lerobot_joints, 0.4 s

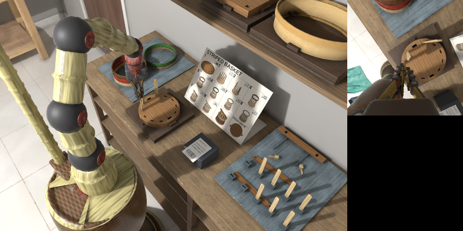R joints -26 -1 28 110 1 44 -29, 434 198 173, -1 1 -100, 81 -59 -1, 4. Torso joints 205. Base. Camera -149 -652 1223, 44 47 -77, 70 -71 -3
{"j1.pos": -25.6, "j2.pos": -1.5, "j3.pos": 27.7, "j4.pos": 110.0, "j5.pos": 1.1, "j6.pos": 43.9, "j7.pos": -29.3, "grip.pos": 3, "t1.pos": 205.1, "forward.pos": 0.0, "left.pos": 0.0, "turn_left.pos": 0.0}

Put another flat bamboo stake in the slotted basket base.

{"j1.pos": -25.4, "j2.pos": -1.6, "j3.pos": 27.7, "j4.pos": 110.1, "j5.pos": 1.2, "j6.pos": 43.7, "j7.pos": -29.5, "grip.pos": 0, "t1.pos": 205.1, "forward.pos": 0.0, "left.pos": 0.0, "turn_left.pos": 0.0}
